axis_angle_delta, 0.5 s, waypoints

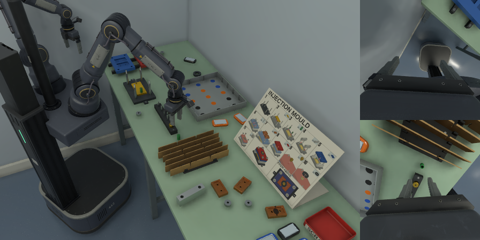R 241 -580 108, 0 1 -100, -100 0 0, 41. L 331 259 160, 0 0 -100, 0 -100 0, 110. Base. Camera -581 -1229 1058, 59 45 -67, 60 -80 0

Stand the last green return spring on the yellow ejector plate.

right position: -0.9 -2.5 -2.1; rotation: -0.05 0.02 -1.00 6.0
left position: 0.0 0.0 0.0
